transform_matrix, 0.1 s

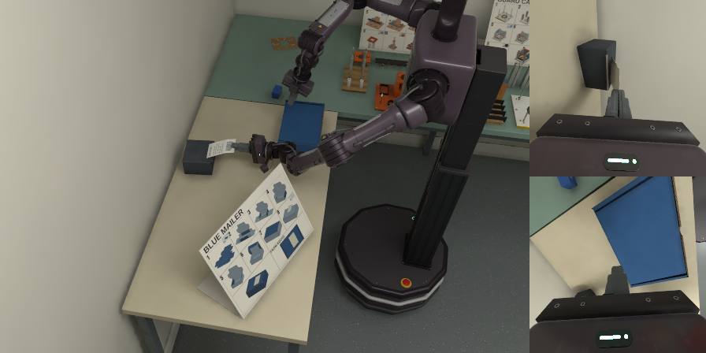R 540 -39 1004, 24 3 -97, -95 23 -23, 0. L 701 190 934, 99 -3 -15, 15 -1 99, 0. Base. Camera 217 1504 2382, 18 -63 -76, -96 -27 0
right matrix: -0.213 -0.947 0.242 0.540 -0.974 0.226 0.029 -0.039 -0.082 -0.229 -0.970 1.004; gripper: 0.000
left matrix: 0.028 0.146 0.989 0.701 1.000 -0.006 -0.027 0.190 0.002 0.989 -0.146 0.934; gripper: 0.000
base: 0.000 0.000 0.000

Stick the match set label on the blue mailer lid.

right matrix: -0.213 -0.947 0.242 0.540 -0.974 0.226 0.029 -0.039 -0.082 -0.230 -0.970 1.004
left matrix: 0.029 0.141 0.990 0.675 1.000 -0.006 -0.029 0.185 0.002 0.990 -0.141 0.947
